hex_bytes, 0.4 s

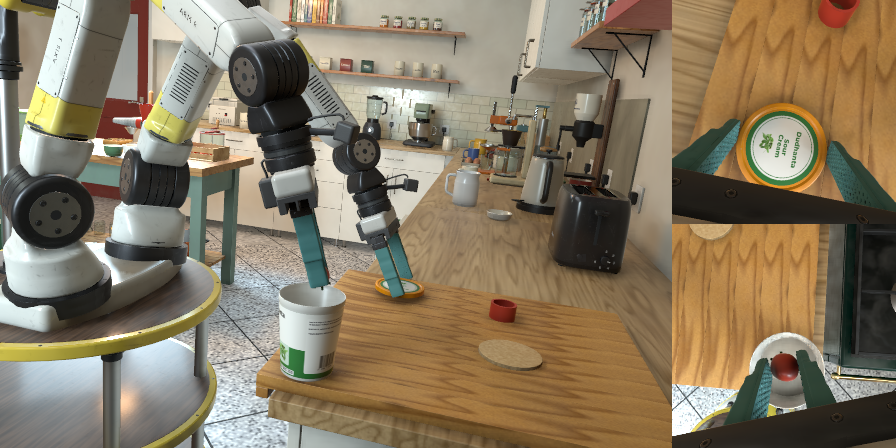R -3 235 715, 30 95 1, 2 0 -100, 30. L 159 350 1054, 42 90 -12, -27 0 -96, 97. Camera 393, 2 23 97, 100 -9 0

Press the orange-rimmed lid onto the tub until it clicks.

74C7FEA45800800800BE39988024CF8008008003C8
